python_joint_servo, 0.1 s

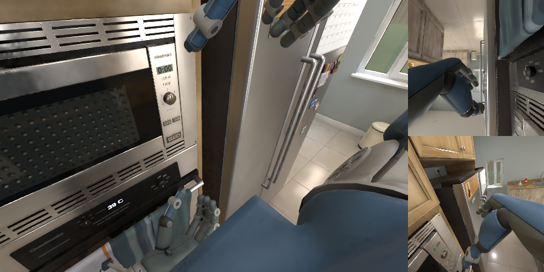R joints 14 142 -120 140 125 109 -12, 308 -330 1627, 65 -9 -75, -3 -100 9, 154, tips 26 -17 196, 37 167 199, 7 168 200, -22 168 194. L joints 53 26 69 121 110 -27 -35, 355 -237 1158, 43 -74 52, 32 66 68, 65, tips 27 -30 198, 37 -120 199, 7 -120 200, -22 -121 194. Torso joints 491. Camera 82 -58 1668, 60 -51 -62, -64 -77 0
right.servo_j([0.240, 2.472, -2.089, 2.452, 2.185, 1.904, -0.203])
right.gripper.move(0.154)
right.move_thumb(0.026, -0.017, 0.196)
right.move_index(0.037, 0.167, 0.199)
right.move_middle(0.007, 0.168, 0.200)
right.move_ring(-0.022, 0.168, 0.194)
left.servo_j([0.921, 0.447, 1.210, 2.110, 1.927, -0.471, -0.619])
left.gripper.move(0.065)
left.move_thumb(0.027, -0.030, 0.198)
left.move_index(0.037, -0.120, 0.199)
left.move_middle(0.007, -0.120, 0.200)
left.move_ring(-0.022, -0.121, 0.194)
torso.move(0.491)

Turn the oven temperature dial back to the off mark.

right.servo_j([0.240, 2.472, -2.089, 2.452, 2.183, 1.903, -0.202])
left.servo_j([0.840, 0.377, 1.230, 2.070, 2.072, -0.630, -0.674])
left.gripper.move(0.064)
left.move_thumb(0.026, -0.030, 0.197)
left.move_middle(0.007, -0.120, 0.199)
